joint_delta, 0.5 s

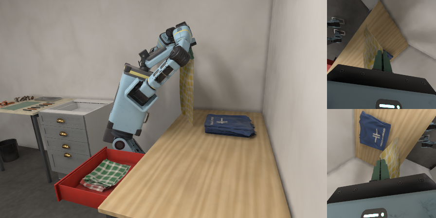R joints 156 24 -77 83 111 -114 -25, 432 -123 1375, 33 0 -94, -94 -1 -33, 1. L joints 161 36 -84 87 114 -113 -32, 431 206 1376, 33 0 -94, 94 1 33, 2. Torso joints 440. Base. Camera -40 -1550 1448, 16 94 -29, 98 -18 -5

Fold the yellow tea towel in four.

R500501500500500500500499 L500499500500500500500498 B500500487
